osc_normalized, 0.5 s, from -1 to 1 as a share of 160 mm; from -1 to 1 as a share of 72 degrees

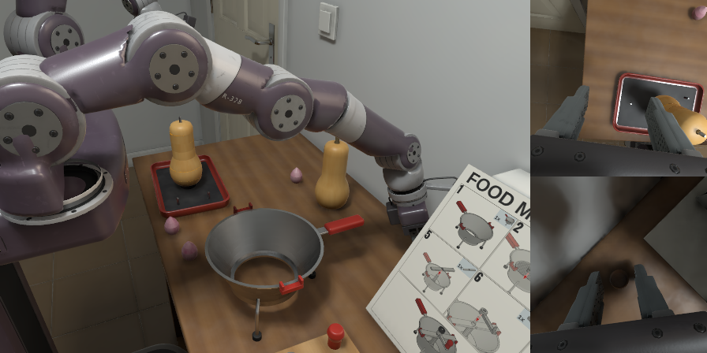R 664 -239 33, 29 -24 -93, -57 -82 3, 39. L 336 347 231, 34 -3 -94, -9 -100 0, 70. Base. Camera 138 -673 574, 33 78 -52, 92 -39 0

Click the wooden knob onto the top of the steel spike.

[0.001, 0.001, -0.039, 0.000, 0.000, 0.000, 0.99, 0.000, 0.000, 0.000, 0.000, 0.000, 0.000, -0.50, 0.000, 0.000, 0.000]
